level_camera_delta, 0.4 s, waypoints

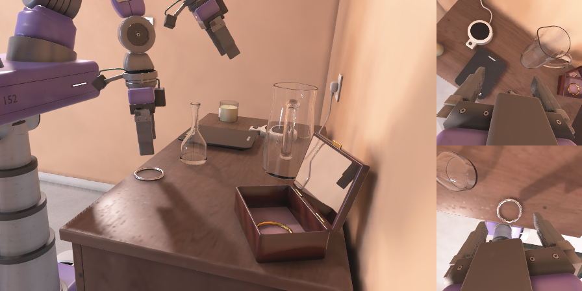R -141 241 707, 9 100 1, 14 0 -99, 94. L 27 49 874, 56 82 10, 18 0 -98, 94. Camera 324, 2 32 95, 100 -6 0

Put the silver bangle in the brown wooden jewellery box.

R502529499500500500500 L500500500
